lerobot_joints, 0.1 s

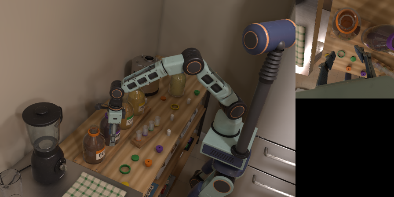R joints -43 41 -11 83 9 53 -7, 507 340 188, 5 4 -100, 59 -81 0, 76. Torso joints 405. Base. Camera -106 1317 1219, 34 -75 -56, -88 -47 9
{"j1.pos": -42.6, "j2.pos": 40.6, "j3.pos": -10.9, "j4.pos": 83.4, "j5.pos": 9.2, "j6.pos": 53.3, "j7.pos": -6.9, "grip.pos": 55, "t1.pos": 404.7, "forward.pos": 0.0, "left.pos": 0.0, "turn_left.pos": 0.0}

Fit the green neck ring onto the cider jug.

{"j1.pos": -43.9, "j2.pos": 42.0, "j3.pos": -9.7, "j4.pos": 88.6, "j5.pos": 8.9, "j6.pos": 48.2, "j7.pos": -7.2, "grip.pos": 55, "t1.pos": 404.7, "forward.pos": -0.1, "left.pos": 0.1, "turn_left.pos": 0.0}
